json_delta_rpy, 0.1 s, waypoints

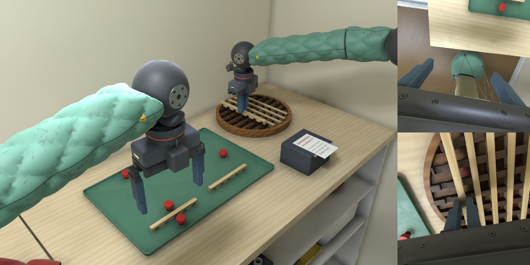R 961 -401 66, 0 0 -100, 13 -99 0, 11. L 507 181 297, 0 0 -100, 0 -100 0, 110. Camera 32 442 769, 69 -48 -54, -59 -81 -4

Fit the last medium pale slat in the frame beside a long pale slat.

{"right": {"position": {"x": -0.7, "y": -0.3, "z": -4.5}, "rotation": {"roll": -0.1, "pitch": -0.1, "yaw": 0.3}, "grip": 0.00}, "left": {"position": {"x": -0.3, "y": 0.4, "z": 0.1}, "rotation": {"roll": 0.0, "pitch": -0.1, "yaw": 0.0}}}
